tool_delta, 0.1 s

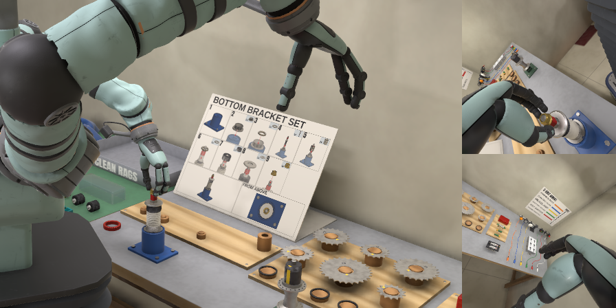R 124 270 942, 0 100 0, 91 0 41, 81, tips 13 -10 103, 18 89 104, 3 90 105. L -143 695 1633, -2 100 1, -71 -2 70, 20, tips 12 -23 104, 20 -56 105, 6 -56 105. Base. Camera 858, 2 35 94, 100 -5 0

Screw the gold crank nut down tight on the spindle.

R500500500 L501499500501500460501t500501500i500500500m500500500 B500500500
